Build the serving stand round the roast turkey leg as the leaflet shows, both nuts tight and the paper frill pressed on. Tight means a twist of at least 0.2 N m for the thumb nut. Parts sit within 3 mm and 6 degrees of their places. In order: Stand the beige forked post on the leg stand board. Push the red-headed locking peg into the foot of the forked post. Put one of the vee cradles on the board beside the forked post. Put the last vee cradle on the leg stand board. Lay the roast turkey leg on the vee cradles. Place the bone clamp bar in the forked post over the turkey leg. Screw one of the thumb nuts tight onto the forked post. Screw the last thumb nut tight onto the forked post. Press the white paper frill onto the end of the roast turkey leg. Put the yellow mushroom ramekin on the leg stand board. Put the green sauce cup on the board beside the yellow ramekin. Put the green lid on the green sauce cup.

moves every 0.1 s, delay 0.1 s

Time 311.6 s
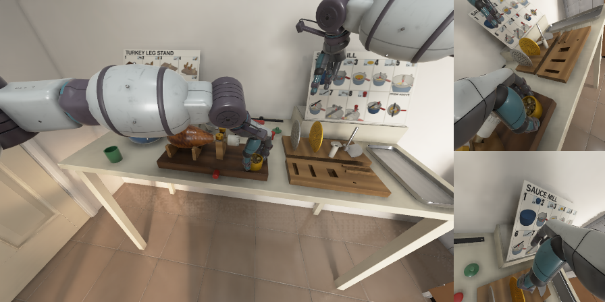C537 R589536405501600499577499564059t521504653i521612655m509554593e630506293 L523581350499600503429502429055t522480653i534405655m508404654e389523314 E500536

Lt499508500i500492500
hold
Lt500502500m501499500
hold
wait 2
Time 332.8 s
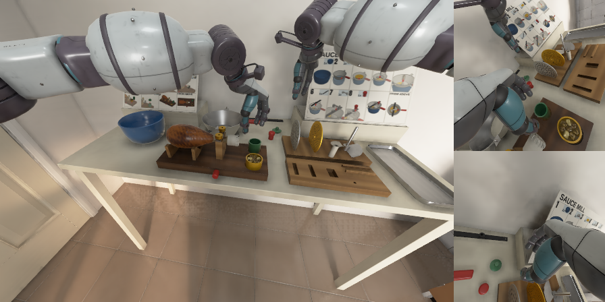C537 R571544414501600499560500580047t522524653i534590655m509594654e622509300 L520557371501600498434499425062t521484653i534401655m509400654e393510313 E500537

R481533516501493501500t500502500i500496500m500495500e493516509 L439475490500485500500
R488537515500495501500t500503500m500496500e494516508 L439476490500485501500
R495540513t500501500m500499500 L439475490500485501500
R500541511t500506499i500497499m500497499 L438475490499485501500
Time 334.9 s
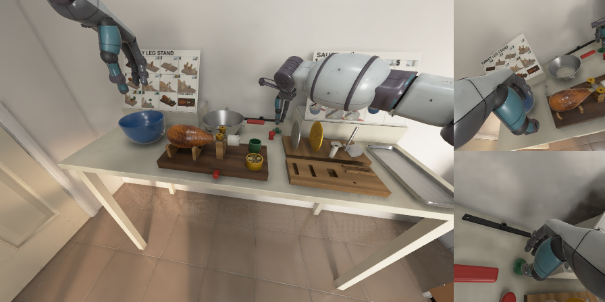C537 R562578425500600500550500587030t522533653i534583654m509584654e618525307 L436521358500600500500500400062t521483653i534401655m509400654e346508270 E500536

R501522498e504506497
R501520499
R500514500
R500509500
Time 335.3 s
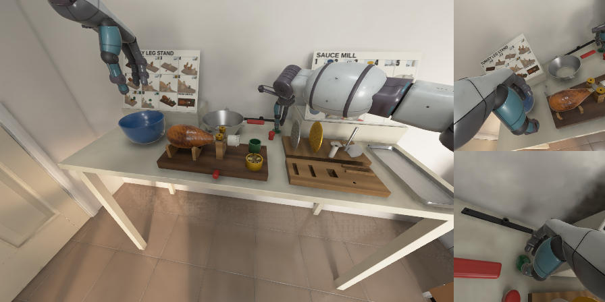C537 R562585425500600500550500587030t522533653i534583654m509584654e618527307 L436521358500600500500500400062t521483653i534401655m509400654e346508270 E500537

R500504500
hold
hold
hold
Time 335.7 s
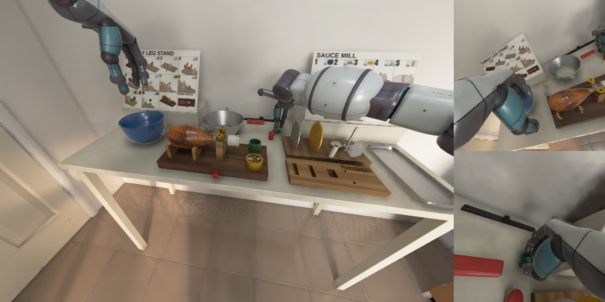C537 R562588425500600500550500587030t522533653i534583654m509584654e618528307 L436521358500600500500500400062t521483653i534401655m509400654e346508270 E500536

Rt500502500i500497500m500498500
Rt500504500i500496500m500496500
Ri500495500
Rt500503500i500495500m500496500
Rt500503500i500495500m500496500
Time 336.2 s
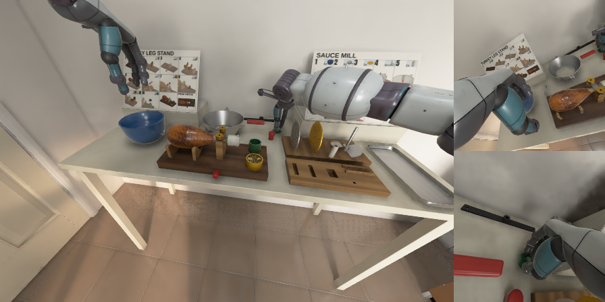C537 R562588425500600500550500587023t522536653i534579654m509580654e618528307 L436521358500600500500500400062t521483653i534401655m509400654e346508270 E500536

Rt500503500i500495500m500496500
Rt499503500i500495500m500496500
Rt499503500i500495500m500496500
Rt500503500i500495500m501496500
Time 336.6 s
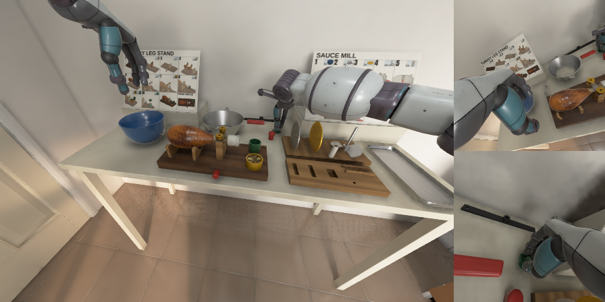C537 R562588425500600500550500587014t522540653i534573655m509575654e618528307 L436521358500600500500500400062t521483653i534401655m509400654e346508270 E500536

Rt500504500i500495500m501496500
Rt500504500i500495500m500496500
Rt500499500i500499500m499500500
Rt501504499i499498499m499499499
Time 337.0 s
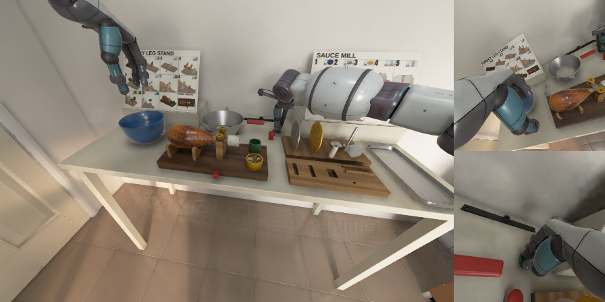C537 R562588425500600500550500587007t521542653i534567655m509571655e618528307 L436521358500600500500500400062t521483653i534401655m509400654e346508270 E500536

R500497500t501509497i499496498m500497498
R500490500t501510497m500496498
R498473497t501506498m500497499
R494453492t501506499m500496499e501480497
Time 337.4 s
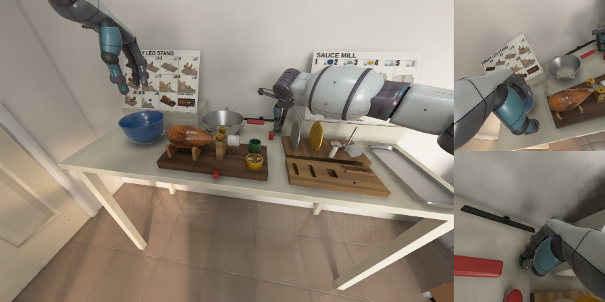C537 R562586425500600500550500587004t521544653i534566654m509571654e618528307 L436521358500600500500500400062t521483653i534401655m509400654e346508270 E500536

R485446480t501507499i499496499e504473493
R473457463500499500500t501508498e506478493
R463472451t501509497i499495498m499495498e508483491
R459483445t501510497i498495498e506488493
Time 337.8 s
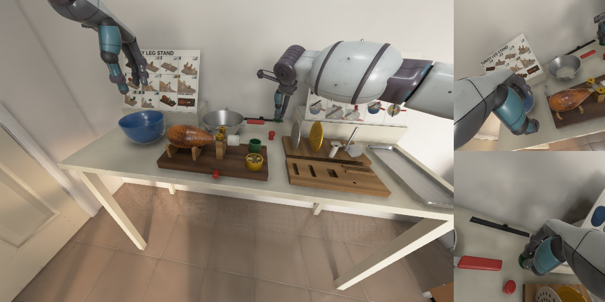C537 R557568417500600501550499587004t522544653i534566655m509571654e620519304 L436520358500600500500500400062t521483653i534401655m509400654e346508270 E500537

R458483446t501511497i498494498m500493497e501485496
R458486444e499488498
R458484444e495489501
R458484444e491487503
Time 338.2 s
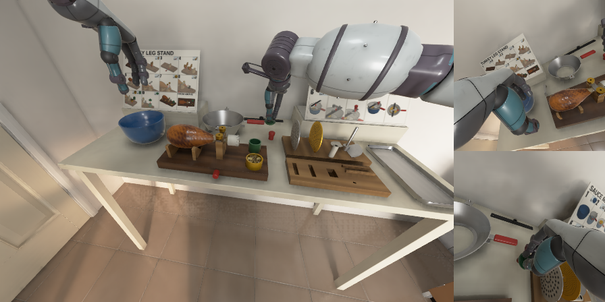C537 R541561395500600502549499587003t521544653i533565654m509570654e622514302 L436521358500600500500500400062t521483653i534401655m509400654e346508270 E500536

R463495451e490492505
R470513462e490500507
R482524476e494507506
R492523489e498509504
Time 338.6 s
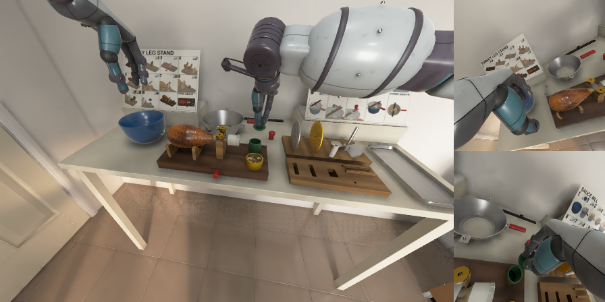C537 R527558376500600502549498587003t521544653i533565654m509570654e620511303 L436520358500600500500500400062t521483653i534401655m509400654e347508270 E500536

R499513498e499506502
R500506500e499502501
R500504500
hold
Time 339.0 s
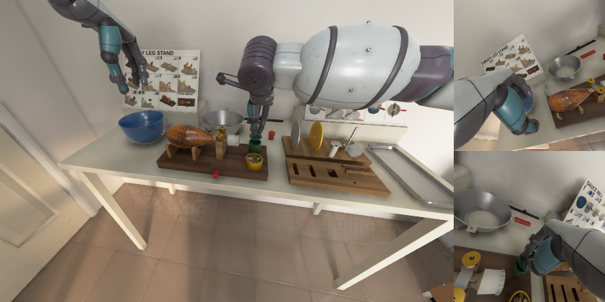C537 R525565373500600500549500587003t521544653i533565654m509570654e619514304 L436521358500600500500500400062t521483653i534401655m509400654e346508270 E500536

hold
hold
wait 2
R499502498498500499500
R499505497497500497500
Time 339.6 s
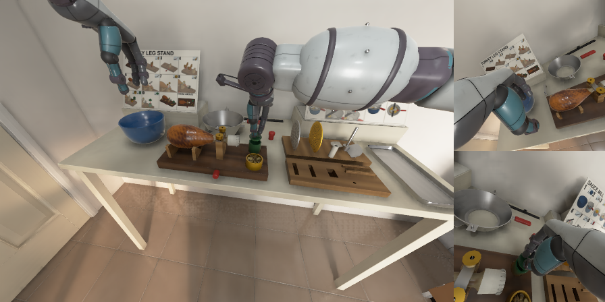C537 R524566373500600500549500587003t521544653i533565654m509570654e619514304 L436521358500600500500500400062t521483653i534401655m509400654e346508270 E500536

R499507498
R500507500i499496498m499493497
R500507500
R500507500
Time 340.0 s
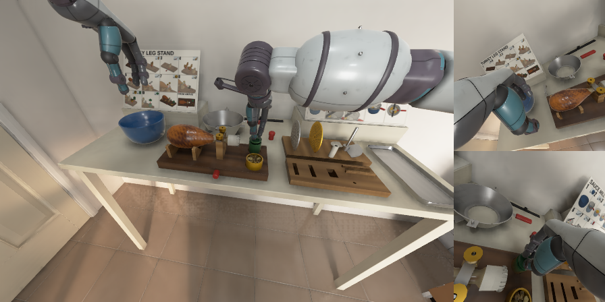C537 R524568372503600498549501587003t521544653i533565654m509570654e618514305 L436521358500600500500500400062t521483653i534401655m509400654e347508270 E500536

R500506500
R500505500
hold
hold
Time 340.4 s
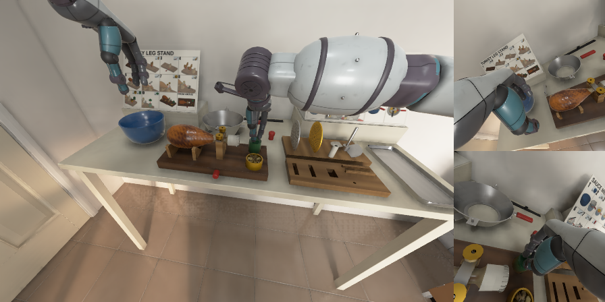C537 R524570372503600498549501587003t521544653i534566654m509570654e618516306 L436521358500600500500500400062t521483653i534401655m509400654e346508270 E500536

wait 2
Rt501508498i499497499m500495498
Rt500503499i500499499m500498499
Rt500499500i500501500m500501500
R500500500
Rt500499500i500501500m500501500
Rt500499500i500501500m500501500
Rt500497500i500503500m500503500
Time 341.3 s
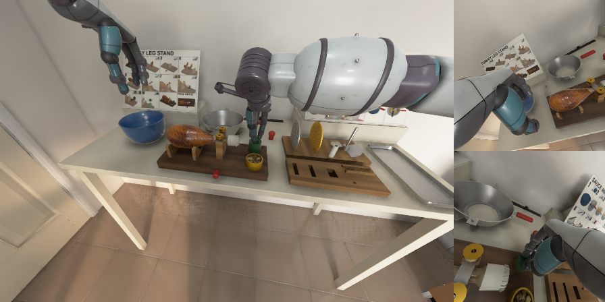C537 R524570372503600498549501587007t521542653i534567654m509572654e618516306 L436521358500600500500500400062t521483653i534401655m509400654e346508270 E500536

Rt500493500i500510500m500507500
Rt500493500i501515500m500510500
Rt500496500i500510500m500506500
Ri499503500m500502500
